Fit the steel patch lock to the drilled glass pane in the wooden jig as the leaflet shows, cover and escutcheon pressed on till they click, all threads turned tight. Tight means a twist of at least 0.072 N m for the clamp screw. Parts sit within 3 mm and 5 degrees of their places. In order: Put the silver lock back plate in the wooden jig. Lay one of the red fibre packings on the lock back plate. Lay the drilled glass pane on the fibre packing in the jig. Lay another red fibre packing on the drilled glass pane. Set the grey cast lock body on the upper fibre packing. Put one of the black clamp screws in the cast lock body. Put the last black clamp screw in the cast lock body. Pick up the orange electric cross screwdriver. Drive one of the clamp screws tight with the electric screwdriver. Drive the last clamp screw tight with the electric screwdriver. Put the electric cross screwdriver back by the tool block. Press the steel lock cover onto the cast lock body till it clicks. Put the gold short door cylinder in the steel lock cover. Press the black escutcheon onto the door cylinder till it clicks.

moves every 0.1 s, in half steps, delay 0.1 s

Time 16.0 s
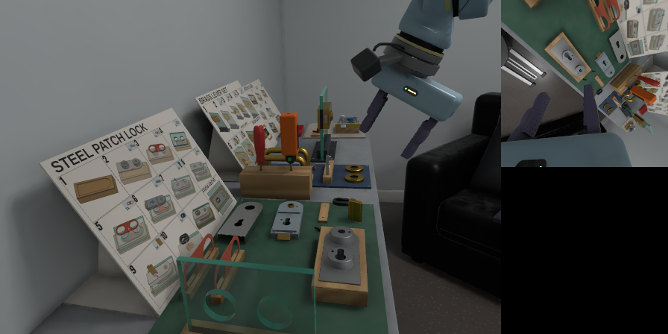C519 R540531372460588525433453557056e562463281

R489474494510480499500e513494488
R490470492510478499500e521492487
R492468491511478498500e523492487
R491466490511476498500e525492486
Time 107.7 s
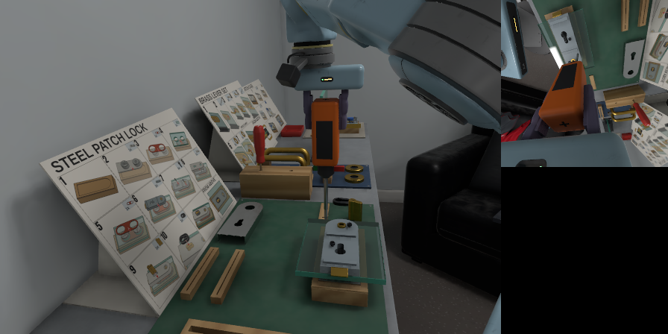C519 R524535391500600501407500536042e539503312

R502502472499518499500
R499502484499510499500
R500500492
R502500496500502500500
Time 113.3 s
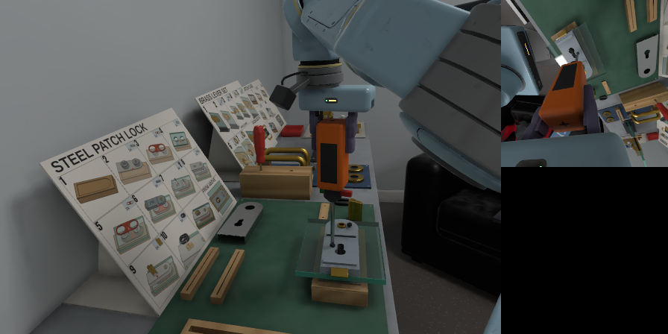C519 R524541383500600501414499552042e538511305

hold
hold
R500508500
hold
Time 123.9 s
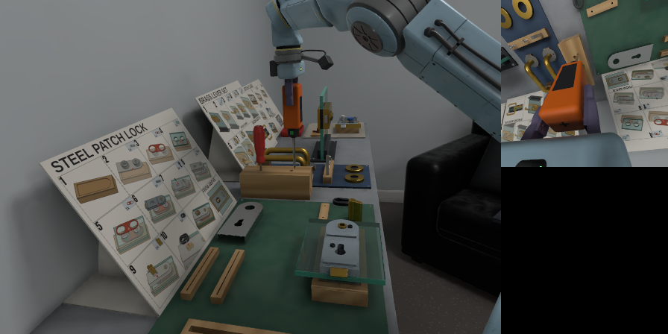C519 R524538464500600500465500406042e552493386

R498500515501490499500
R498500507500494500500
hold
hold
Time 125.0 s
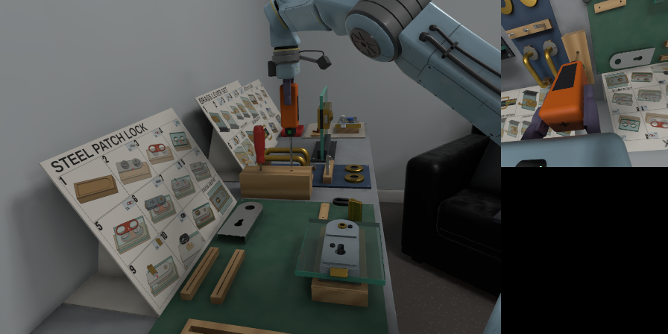C519 R523538467500600500472500404042e553495391

R499506501
R499514501e490510498
R499520501e488510495
R499530501
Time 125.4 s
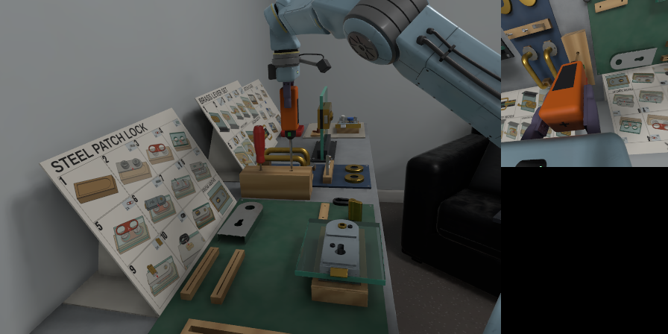C519 R523541468500600500472500404042e551497391

R500536500
R500544500501500499500
R500548500
R500542500
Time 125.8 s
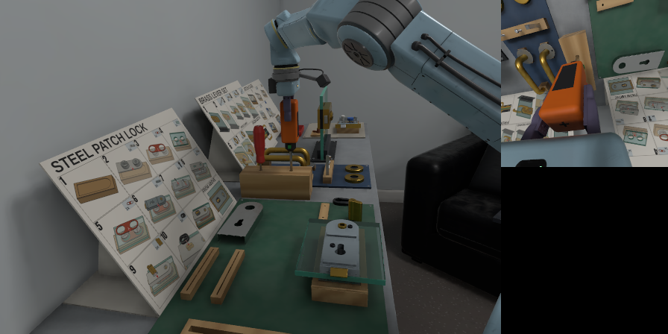C519 R523550468500600500472500404042e549498390

R500532500
R500518500
R500508500
hold
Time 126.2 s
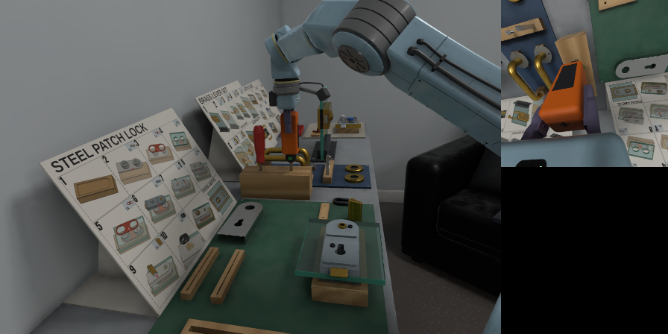C519 R522556468501600500472500404042e547500389

hold
R501498499
hold
hold
R500500500499500499513
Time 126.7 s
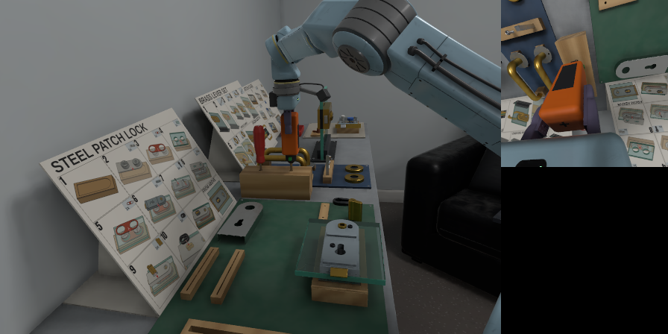C519 R523557468500600501472501404042e547500389

hold
hold
hold
hold
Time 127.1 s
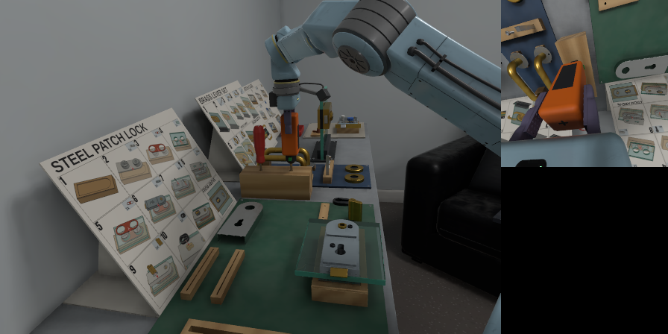C519 R523557468501600500472500404055e547500389

hold
R500498500500500500517
R499494499
R500484497
R500470497
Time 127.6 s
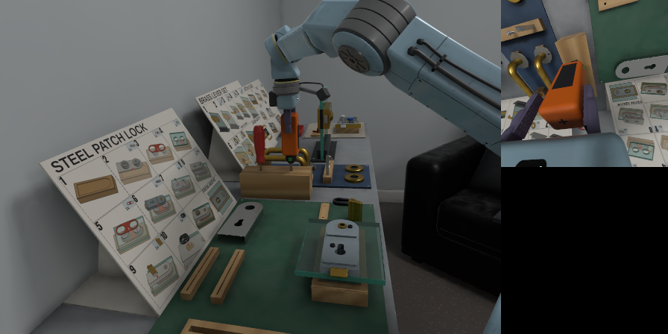C519 R523556467501600500472500404072e547500389

R499456499e507492499
R500448500
R500444500
R503442500
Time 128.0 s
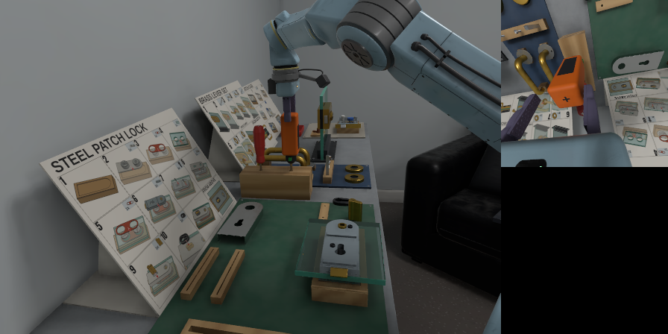C519 R522547467501600500472500404072e549498389

R500440500
R499444499500498500500
R497454494503494500500
R494470487504488499500
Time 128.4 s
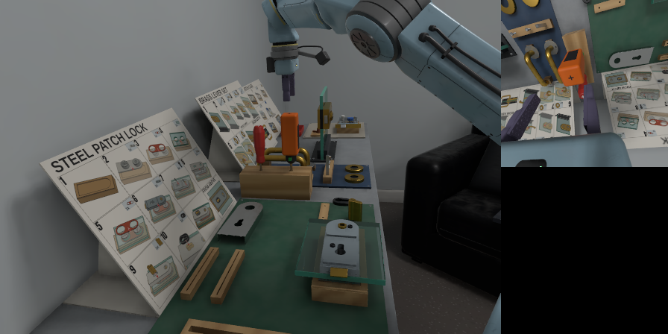C519 R522533467501600501473501404072e554494391

R483508472507470496500e485488460
R474546459512454492500
R463572444516442488500
R461588438516434485500
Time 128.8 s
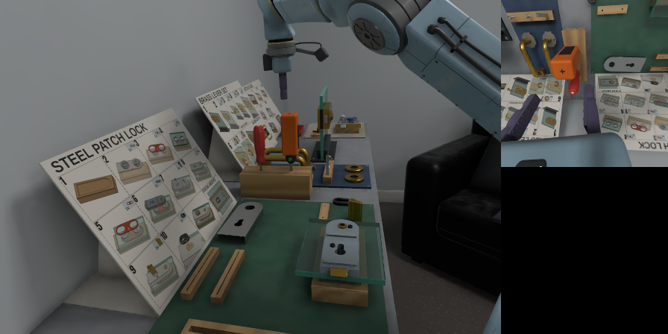C519 R519535461503600507494507400072e551492383

R458596435517430482500e469496415
R460596434517430480500
R460594434517434477500
R461596436516434475500
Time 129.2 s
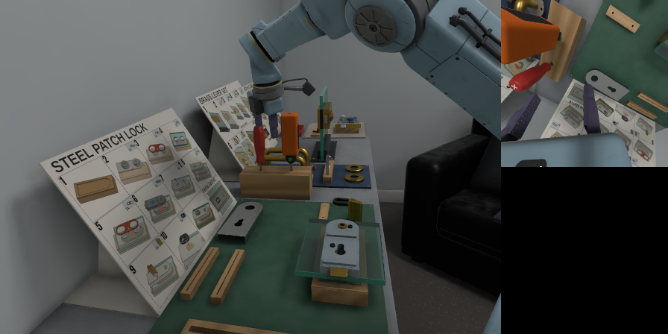C519 R510555447509597522545516412072e545491365

R461594438513436472500e465530440
R462590440511438471500
R467576449510448475500
R478556463507462481500
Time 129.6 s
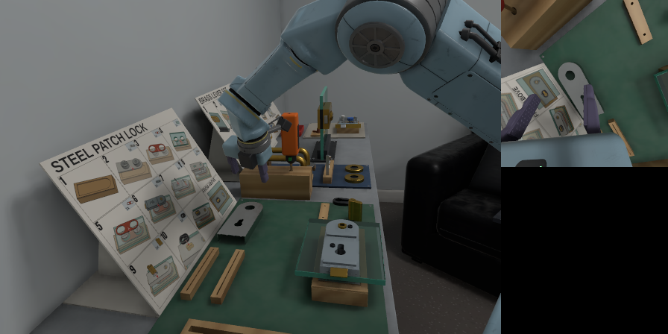C519 R502576434514592537584509446072e538496352

R486534478505478488500
R489520485503486492500
R496510493
R497506497500498497500
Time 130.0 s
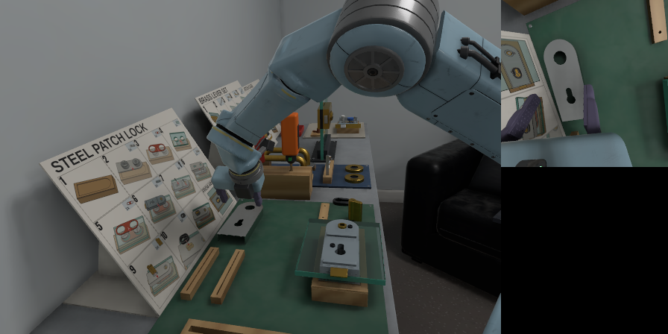C519 R498585428516589544594501465072e534501347

R499502499500498500500
hold
R500498500500500500500
hold
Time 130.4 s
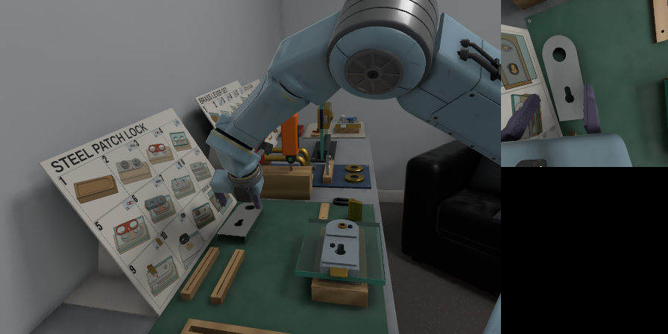C519 R498586427515588544594500467072e534501347

hold
hold
R500512503
R503524506
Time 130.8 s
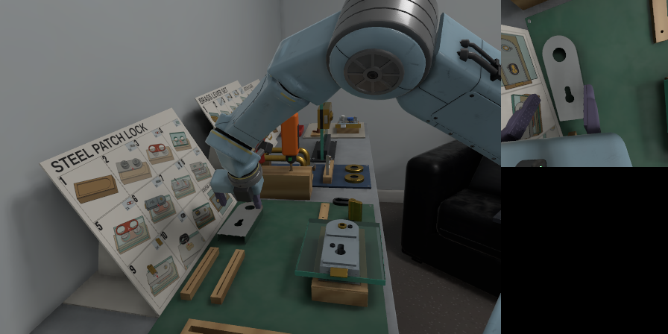C519 R498586427516588544594500467072e534501347

R502536509
R502544511e484526509
R501542510e484526509
R498530507e488520508
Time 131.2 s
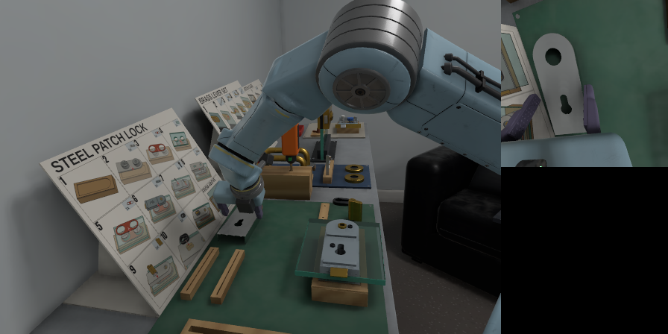C519 R498594429516588544594500467072e531505349

R498516504e494512505
R497508503
hold
R499500501
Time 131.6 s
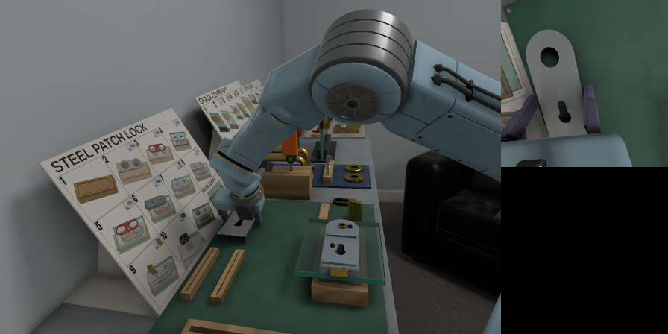C519 R498598430516588544594500467072e530509350

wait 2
R500500500500500500460
R500500500500500500460
R500500500500500500460
R500500500500500500490
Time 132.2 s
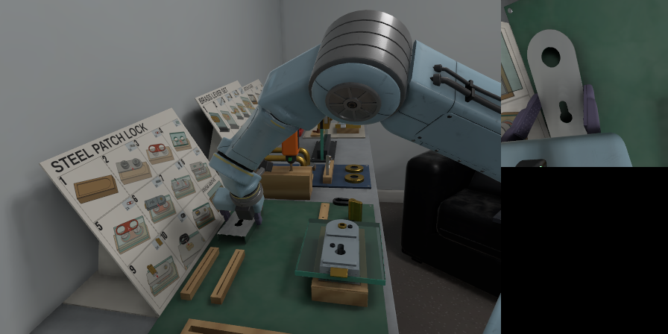C519 R497597430516588544594500467064e530509350

R500500500500500500490
R500500500500500500490
hold
R500492500
R503482497
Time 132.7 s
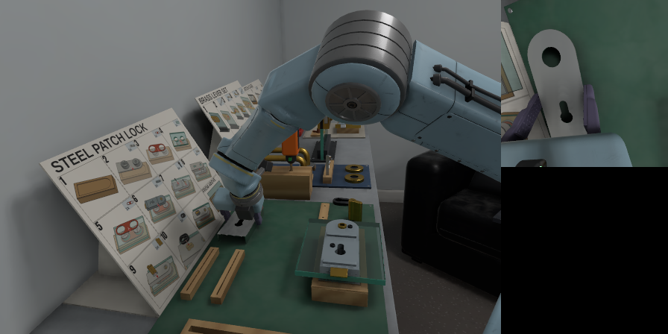C519 R497597430516588544594500467064e529509350

R509470489
R517462477
R532460455500498500500
R549464435e539446441
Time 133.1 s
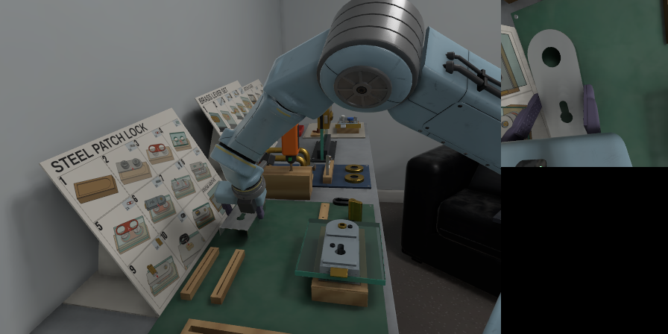C519 R499592428516588544594500467064e532504348

R560466420500498500500e546444429
R564470413500498500500e552444426
R567472413500498500500e559446428
R569472412e565450428
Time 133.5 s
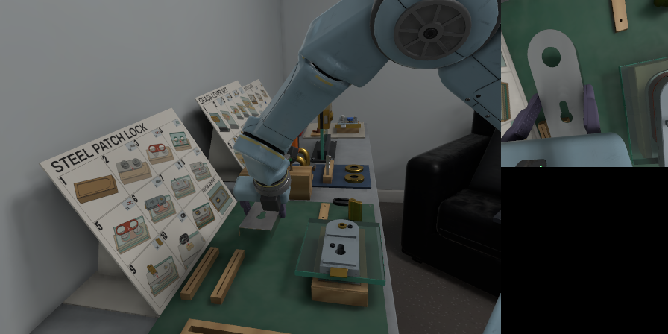C519 R511584411514588544595500469064e542491334

R566472414500498500500e566456433
R562476420
R550482436
R535486455
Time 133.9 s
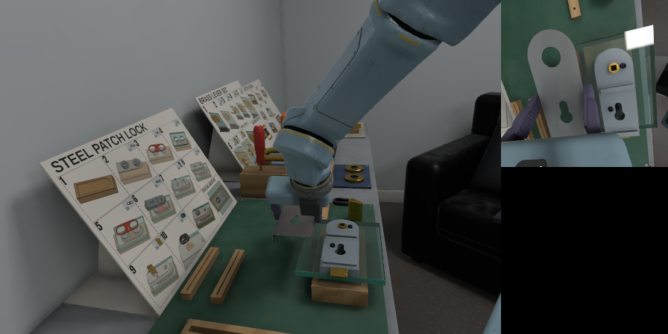C519 R526578393513589545595501470064e557481319

R520492471
R512494484
R506498492
R503498495500498500500
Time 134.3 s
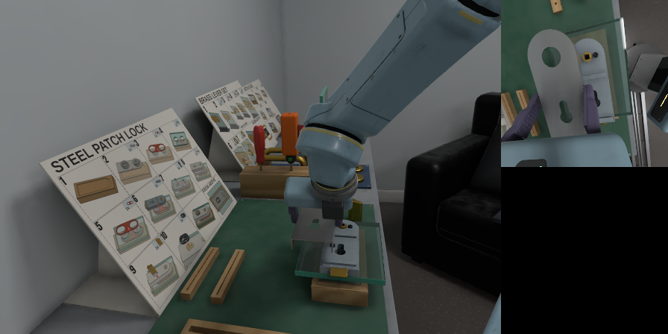C519 R531576386513588545595501470064e564478314

hold
hold
hold
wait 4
R509502498
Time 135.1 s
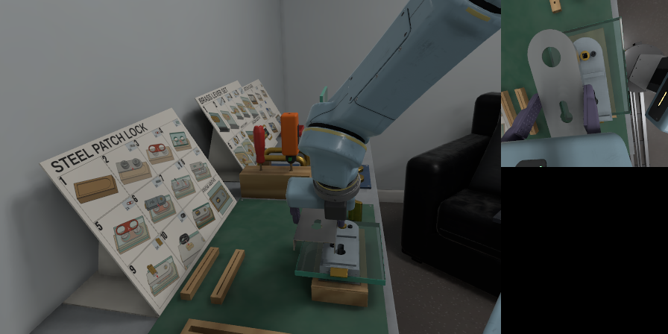C519 R532576385513589545596501471064e565477314

R519504494
R529506490
R535510488503502500500
R533514489
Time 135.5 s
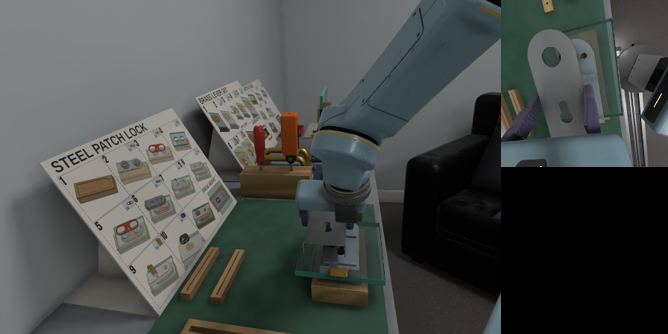C519 R536577384513588545596501470064e567476313

R525514491e503504489
R514514495e496506493
R506514497e492506497
R500512500e490506501
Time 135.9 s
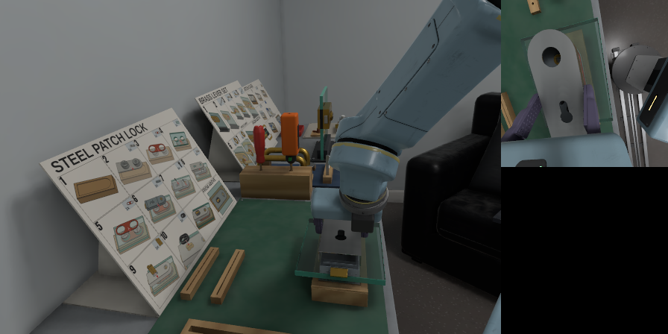C519 R541581382513588546595501470064e567477311

R500512500e490506501
R500512500e490506501
R500512500e491506502
R500512500e491506502
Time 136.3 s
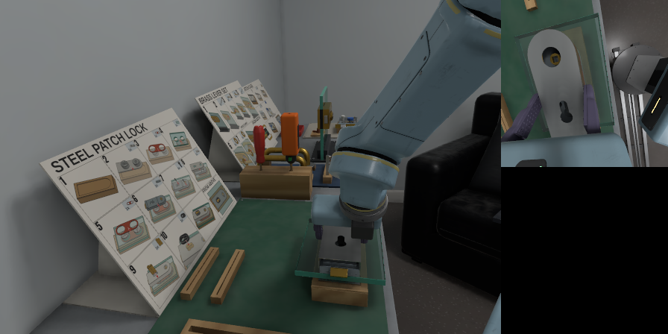C519 R541584382514588546595501470064e564479311

R500510500e493506501
R500506500
R501504501
hold
hold
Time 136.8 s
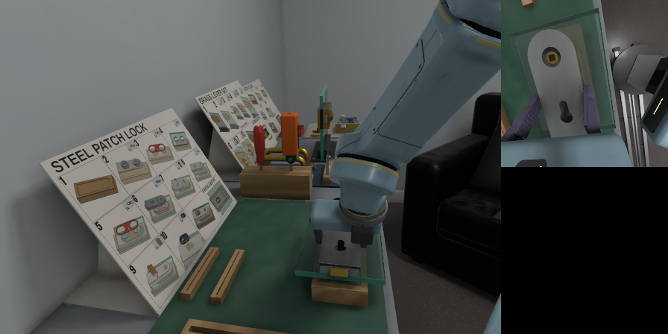C519 R541585382513588545595501470064e563480312

R500506500
R500510500
R500512500
R501514501
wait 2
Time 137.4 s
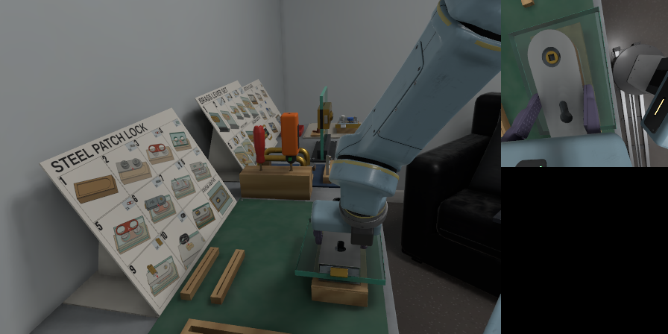C519 R541586382513588546595502470064e563480312

R501512501
hold
R501508501
R501502501
R501498501
R501494501
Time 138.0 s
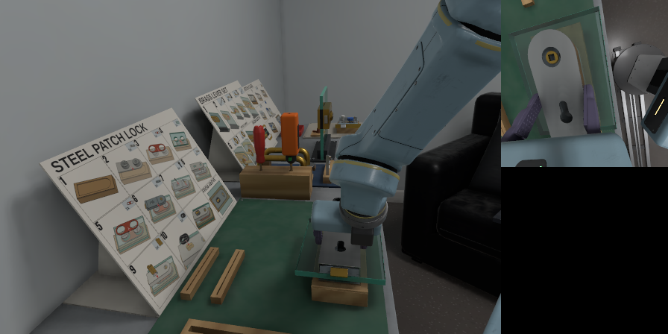C519 R541586382513588546595502470064e563480312

hold
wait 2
R500498500500500500500
hold
hold
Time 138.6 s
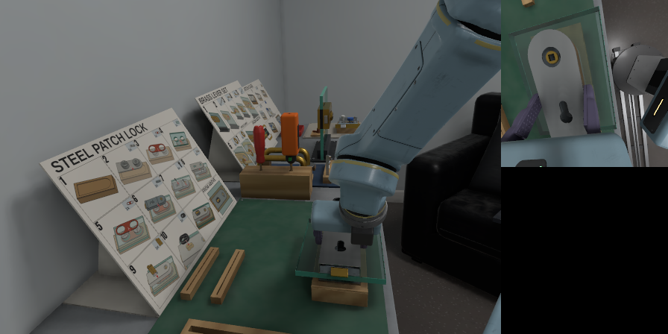C519 R541586382513588546596501471064e563480312

hold
R500500500500500500500
hold
R500498500
hold
R500500500500500500500
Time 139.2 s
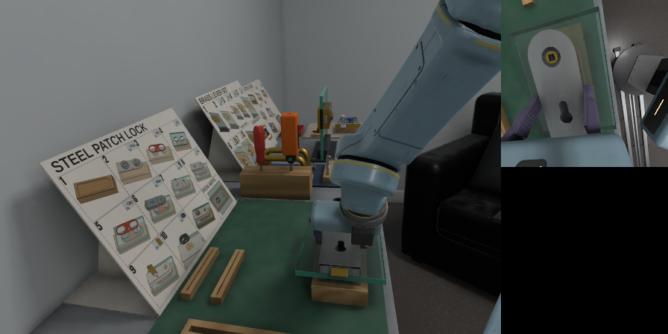C519 R541586382513588546596502471064e563480312

hold
hold
hold
R500500500500500500510
hold
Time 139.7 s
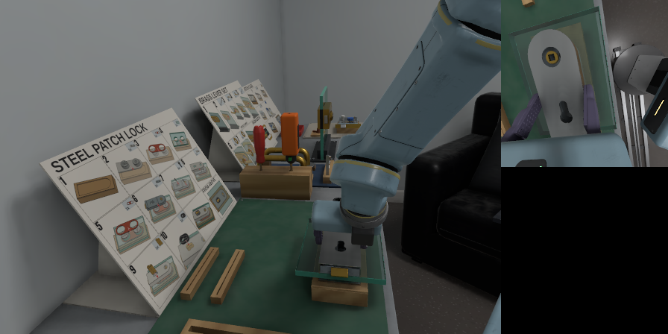C519 R541586382512588546596502471064e563480312

hold
hold
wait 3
R500496500
R501490499499502499500
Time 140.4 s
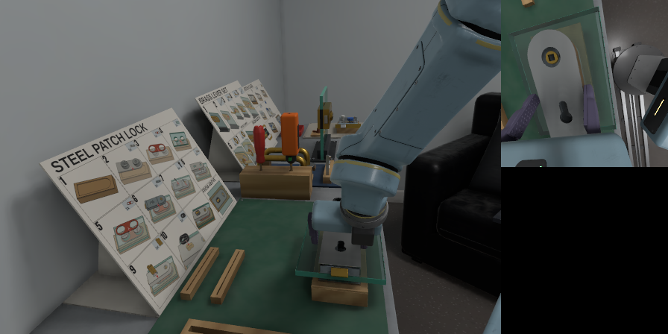C519 R541586382512588546596502471072e563480312

R503482497
R504472499
R503460500
R500452500
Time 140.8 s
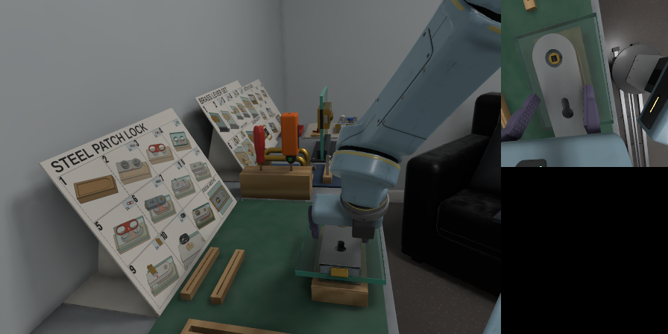C519 R542581382513588545595501470072e569476312

R500448500
R500446500e541480495
R503454506501506504500e534484496
R502462511501516510500e525488501
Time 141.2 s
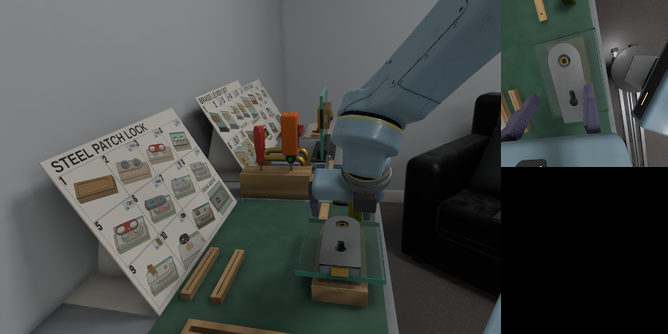C519 R542570382513588545595501470072e576472311

R504480526500530521500e510492508
R506496537501544531500
R512508546501556537500
R513514550499562541500
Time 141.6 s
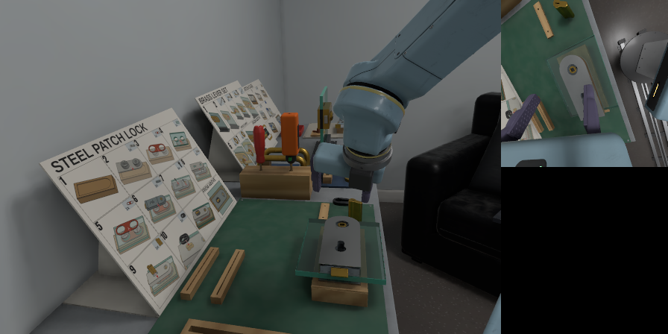C519 R543565387509590543585516450072e579470313

R513516553498564542500
R513516553495564542500
R511516552494564541500
R511516552492564539500e490494558
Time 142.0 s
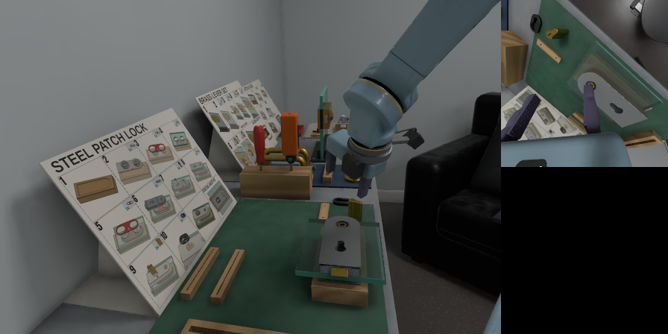C519 R545569399500592539544535417072e575469323

R511516552492564539500e494494562
R510514550489564539500e502490568
R511512552487564539500
R511512552485564537500
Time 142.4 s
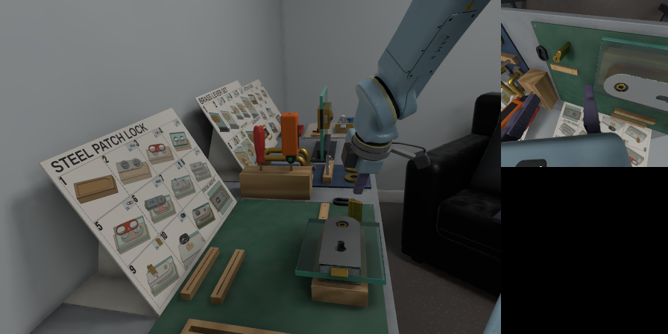C519 R548572410490593535488534407072e574467337

R512512549483562534500
R509512546483558532500
R506510537486548526500
R506506527490534519500
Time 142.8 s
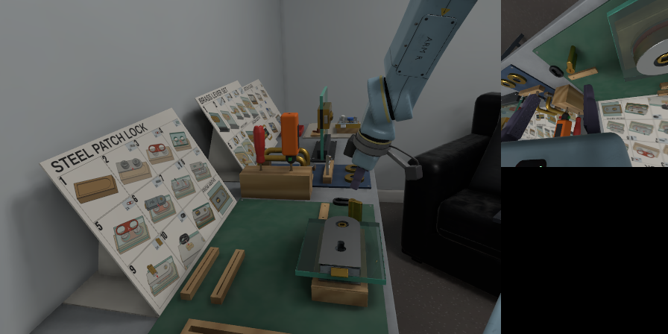C519 R550575421480593530439513422072e575467352

R505504517494522511500
R502502509497512505500e488506505
R500502503497506503500e493504501
R501502501499502501500e499502501
